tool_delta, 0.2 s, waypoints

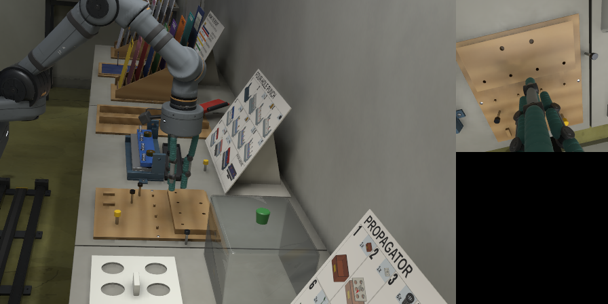R -55 654 1481, 0 100 0, 64 0 -77, 26. Base. Camera 742, 4 35 93, 99 -12 0

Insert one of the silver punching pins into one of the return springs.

R479550503499500500500 B500500500
